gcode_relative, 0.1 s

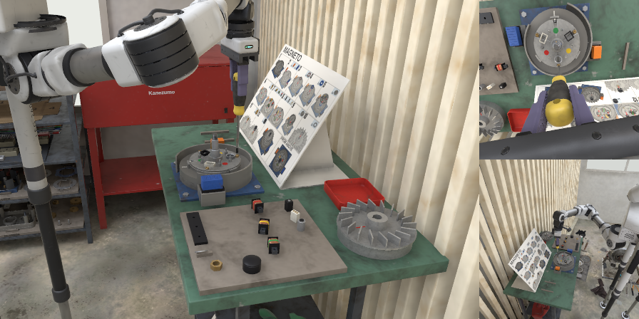R 641 134 220, 2 1 -100, -39 92 0, 31. Base. Camera 636 -888 519, 1 90 -43, 100 0 2

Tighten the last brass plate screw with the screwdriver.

G91 G1 X0.0 Y-0.3 Z-4.6 A-0.1 B0.0 C-1.7 S23.0
